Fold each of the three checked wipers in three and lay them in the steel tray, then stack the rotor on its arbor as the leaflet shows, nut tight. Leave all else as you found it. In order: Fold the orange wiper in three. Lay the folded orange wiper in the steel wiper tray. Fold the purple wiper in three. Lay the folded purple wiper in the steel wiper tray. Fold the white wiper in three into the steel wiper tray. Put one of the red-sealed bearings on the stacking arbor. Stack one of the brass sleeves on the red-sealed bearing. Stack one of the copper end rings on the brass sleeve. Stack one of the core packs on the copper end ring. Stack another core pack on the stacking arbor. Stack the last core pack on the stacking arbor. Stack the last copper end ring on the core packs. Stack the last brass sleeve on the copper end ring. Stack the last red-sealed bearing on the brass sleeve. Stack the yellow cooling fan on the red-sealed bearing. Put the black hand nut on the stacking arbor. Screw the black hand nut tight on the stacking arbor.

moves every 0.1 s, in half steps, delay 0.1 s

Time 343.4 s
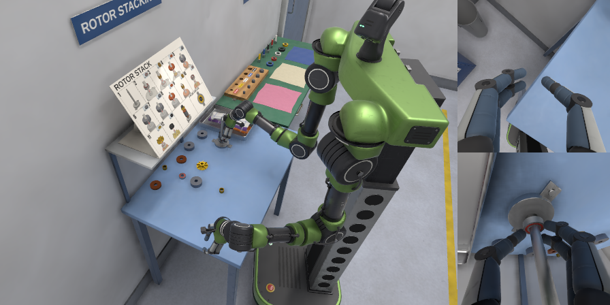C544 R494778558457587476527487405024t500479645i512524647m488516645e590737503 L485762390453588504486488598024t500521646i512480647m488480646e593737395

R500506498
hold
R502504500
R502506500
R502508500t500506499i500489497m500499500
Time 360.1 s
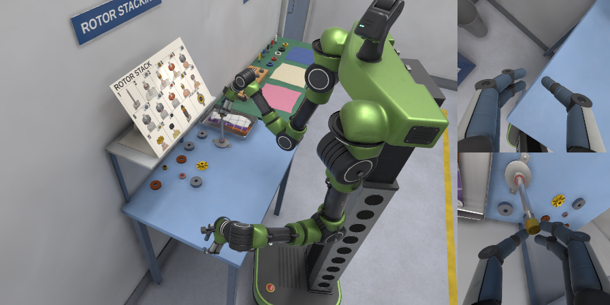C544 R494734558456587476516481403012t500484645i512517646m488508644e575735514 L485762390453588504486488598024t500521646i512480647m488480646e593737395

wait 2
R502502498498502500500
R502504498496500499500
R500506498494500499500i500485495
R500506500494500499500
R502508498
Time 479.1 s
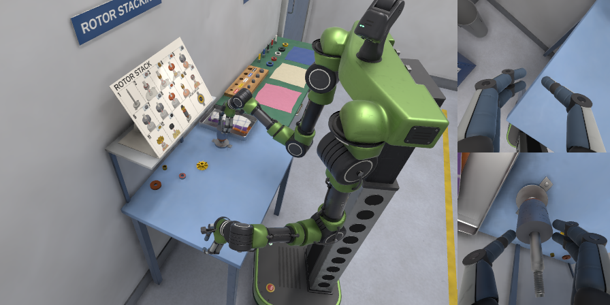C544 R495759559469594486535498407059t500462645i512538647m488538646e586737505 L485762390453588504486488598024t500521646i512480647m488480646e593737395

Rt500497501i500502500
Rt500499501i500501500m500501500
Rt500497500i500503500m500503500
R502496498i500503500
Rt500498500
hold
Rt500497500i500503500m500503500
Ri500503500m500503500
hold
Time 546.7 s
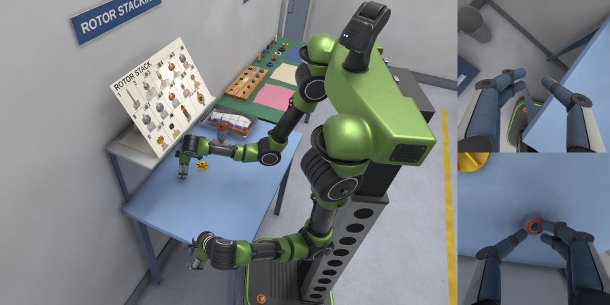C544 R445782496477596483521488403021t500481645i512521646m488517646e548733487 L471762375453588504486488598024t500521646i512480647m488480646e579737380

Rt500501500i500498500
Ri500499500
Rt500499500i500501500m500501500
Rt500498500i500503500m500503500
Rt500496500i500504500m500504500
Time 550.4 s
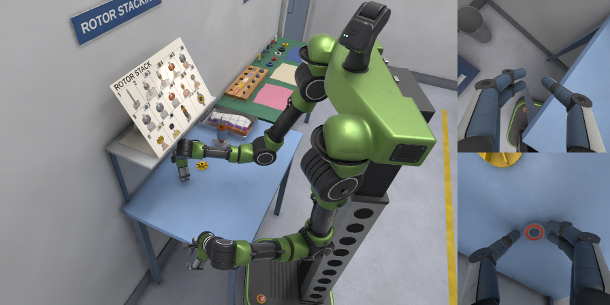C544 R447784495499600496546497411043t500470646i512529647m488529646e542730485 L471762375453588504486488598024t500521646i512480647m488480646e579737380

hold
hold
hold
R502502500
hold
hold
hold
R500502500
R500504500
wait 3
Rt500501500i500498500m500499500
Rt500505499i500496499m500496499
Rt500509498i500493498m500493499
R502502498t500511497i500492498m500492498
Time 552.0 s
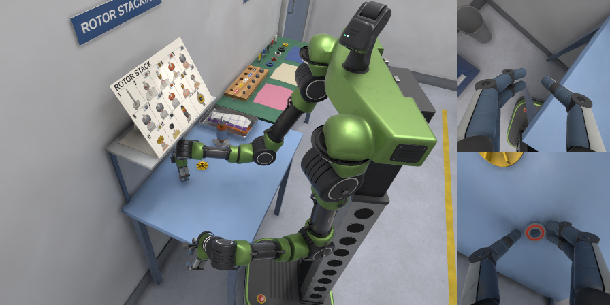C544 R447784495499600497546498411040t500471645i512528647m488528646e542730485 L471762375453588504486488598024t500521646i512480647m488480646e579737380

Rt500507499m500495499
Rt500503500i500496500m500497500
R502502500
Rt500502500i500497500m500498500
R502504500t500501500i500498500m500499500
Rt500500501m500500501
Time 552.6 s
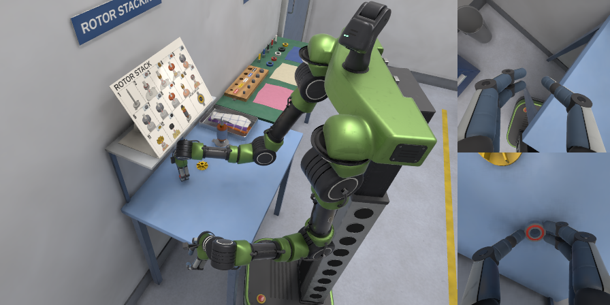C544 R447784495499600496546497411028t500478644i512523646m488523646e542730485 L471762375453588504486488598024t500521646i512480647m488480646e579737380

Rt500503500i500496499m500498500
Rt500506499i500493499m500494499
Rt500508498i500492498
R502502500t500508498i500492498m500493498
Rt500509498i500492498
hold
R502504500
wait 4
R504502499
hold
hold
hold
R502500500
R502498500
R502496500
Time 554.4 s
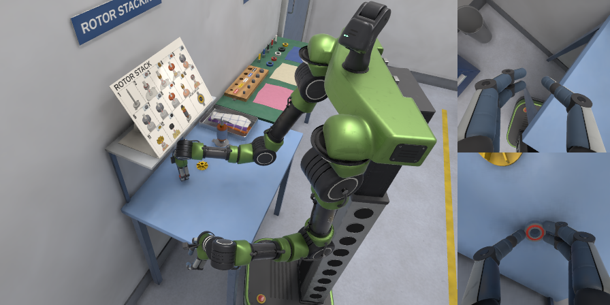C544 R447784495499600497546498411026t500479644i512522646m488522646e542730485 L471762375453588504486488598024t500521646i512480647m488480646e579737380

R502492500
R502486500
R502480500
R502478500
R502478500
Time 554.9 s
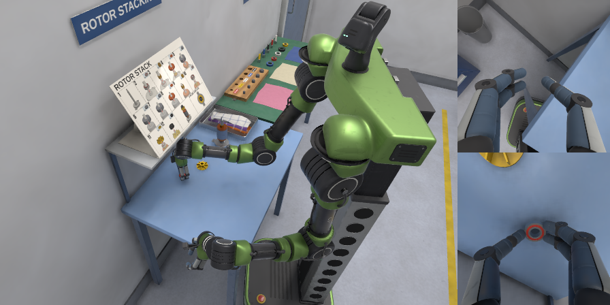C544 R447783495499600496546497411026t500479645i512522646m488522646e542730485 L471762375453588504486488598024t500521646i512480647m488480646e579737380

R502482500
R500484500
hold
hold
hold
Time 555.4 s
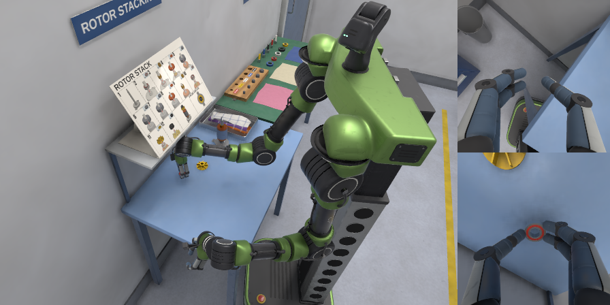C544 R447779495499600496546497411026t500479645i512522646m488522646e542730485 L471762375453588504486488598024t500521646i512480647m488480646e579737380

R502498500
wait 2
R506498499
R510498498
R519498495
R530498492
R540498490
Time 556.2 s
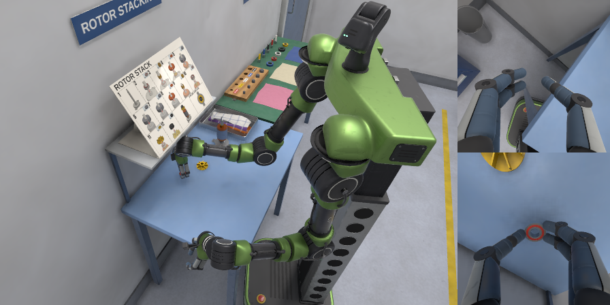C544 R448779495499600496546497411026t500479645i512522646m488522646e543730485 L471762375453588504486488598024t500521646i512480647m488480646e579737380

R551498488
R558496489
R566494494500502502500
R570488503
R573484511
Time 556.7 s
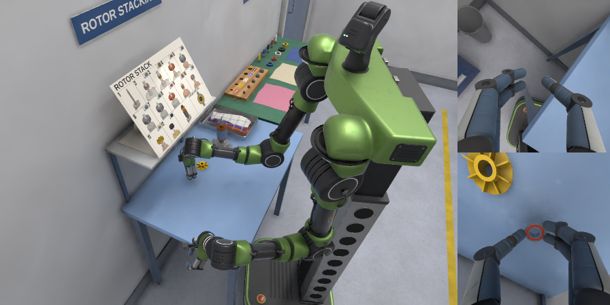C544 R457779493498600496546497411026t500479645i512522646m488522646e552734485 L471762375453588504486488598024t500521646i512480647m488480646e579737380

R575476524
R574468534
R570462543
R565460551
R556458553
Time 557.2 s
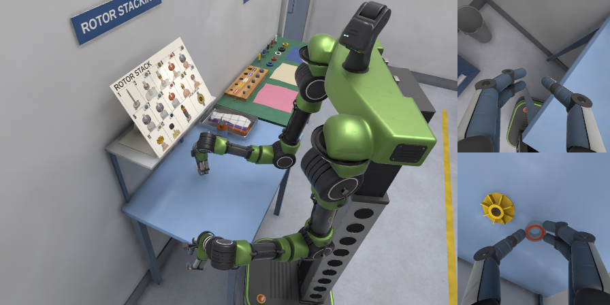C544 R472774498497600496546498411026t500479645i512522646m488522646e565737486 L471762375453588504486488598024t500521646i512480647m488480646e579737380

R550458556
R547458560
R545456562
R543456563500502498500
R541454563
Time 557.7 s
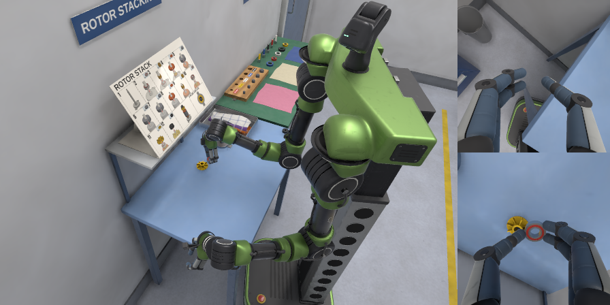C544 R482766509498600496546497411026t500479645i512522646m488522646e572737487 L471762375453588504486488598024t500521646i512480647m488480646e579737380

R541452563500502500500
R541452561
R543452559
R544450557
R546448558
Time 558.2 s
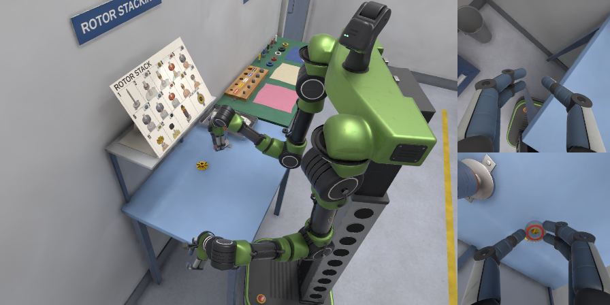C544 R490756522498600495545497411026t500479645i512522646m488522646e574737488 L471762376453588504486488598024t500521646i512480647m488480646e579737380

R546446556
R546446556
R544448555
R539450559
R535452562
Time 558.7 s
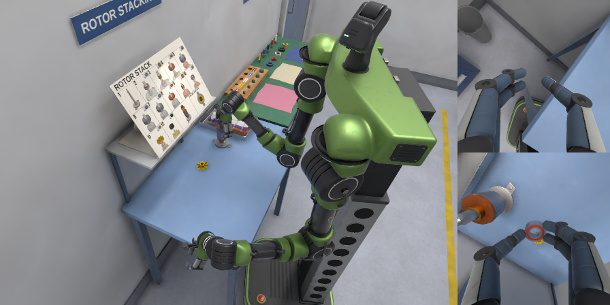C544 R498746534497600495545497411026t500479645i512522646m488522646e572737489 L471762376453588504486488598024t500521646i512480647m488480646e579737380

R526454569500496498500
R515456575
R501466573502494500500
R487478567502494500500
R477488555500494500500
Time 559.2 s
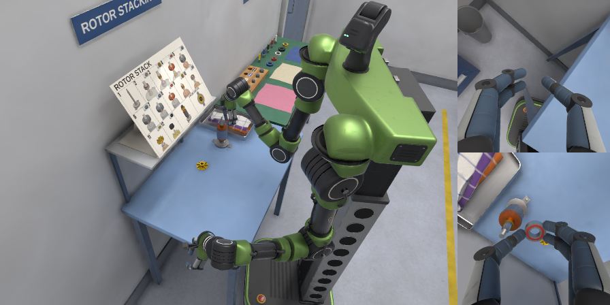C544 R502737548498600495546497411026t500479645i512522646m488522646e565736496 L471762376453588504486488598024t500521646i512480647m488480646e579737380

R471492546500494500500
R470496536
R471498528502496500500
R477498519
R484498512
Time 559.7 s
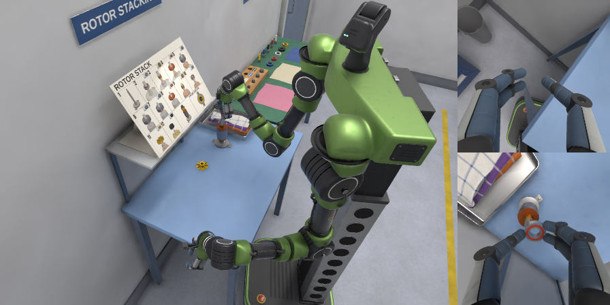C544 R497736557498600495550497413026t500479645i512522646m488522646e558734502 L471762376453588504486488598024t500521646i512480647m488480646e579737380

hold
R498498502
hold
hold
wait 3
R502498498
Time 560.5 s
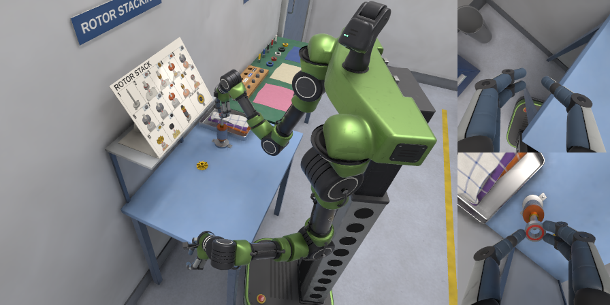C544 R494736558498600496550497414026t500479645i512522646m488522646e557733503 L471762376453588504486488598024t500521646i512480647m488480646e579737380

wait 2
R502500498
R502504498
R502508498500500498500
R502512498
R500512498
R500512498
R502512500
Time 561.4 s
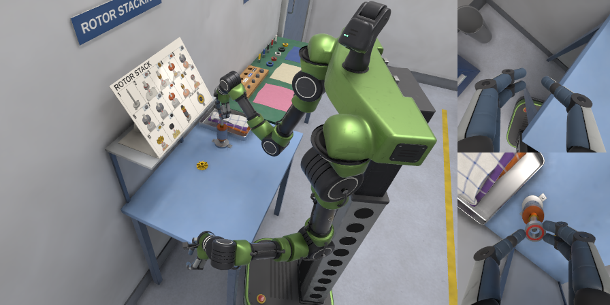C544 R494738558499600496550497413026t500479645i512522646m488522646e557734503 L471762376453588504486488598024t500521646i512480647m488480646e579737380

R502512500
R502512500
R502512498
R502512498
R502512498
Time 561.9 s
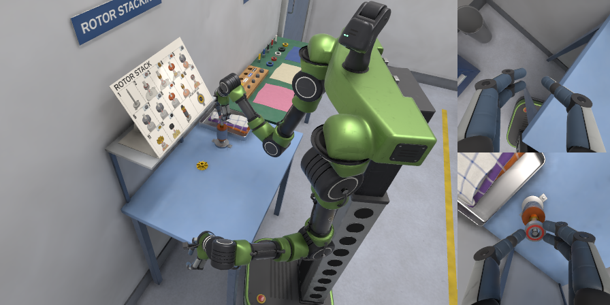C544 R494741559499600496550497414026t500479645i512522646m488522646e559734502 L471762376453588504486488598024t500521646i512480647m488480646e579737380

R502512498
R502512498
R502512498
R502512498
R502512498
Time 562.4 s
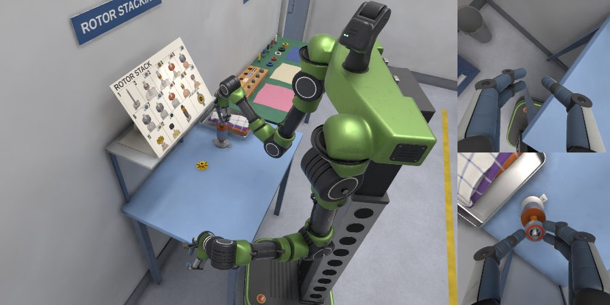C544 R494743558499600496550497414026t500479645i512522646m488522646e560735501 L471762376453588504486488598024t500521646i512480647m488480646e579737380

R502512498
R502510498
R502510498
R502512498
R502512498
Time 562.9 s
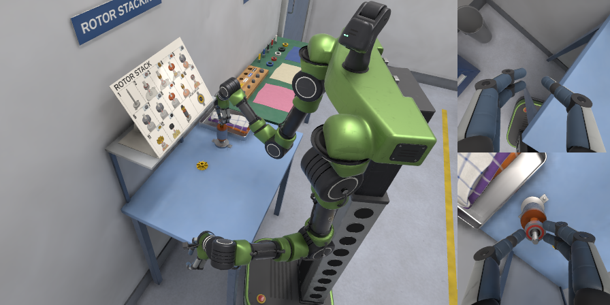C544 R494746558499600496550497414026t500479645i512522646m488522646e561735500 L471762376453588504486488598024t500521646i512480647m488480646e579737380

R502512498
R502512500
R500510500
R500508498
R502504498
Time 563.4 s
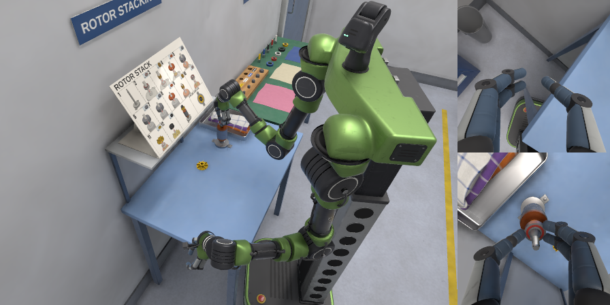C544 R494749558499600496550497414026t500479645i512522646m488522646e562735499 L471762376453588504486488598024t500521646i512480647m488480646e579737380

R502504498
hold
R502504500
hold
R502504498
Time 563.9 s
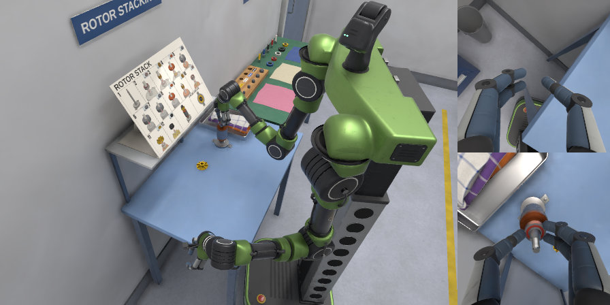C544 R494750558499600496550497414026t500479645i512522646m488522646e563735499 L471762376453588504486488598024t500521646i512480647m488480646e579737380

R502506498
R502498500
R502498500
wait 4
Rt500507497i500493498m500496499
Rt500503499i500497499m500498499
